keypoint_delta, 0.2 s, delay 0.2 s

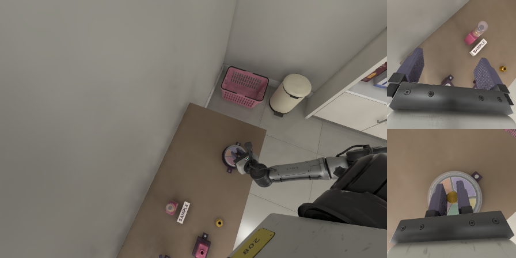R 204 864 209, -38 65 66, 86 -1 50, 21. L -153 716 -196, -19 67 72, 97 0 26, 94. Base. Head -39 69. Camera 933, 0 93 36, 100 0 0

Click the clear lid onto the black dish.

R500510500509501505492501495 L500500500 B500500500 E501500
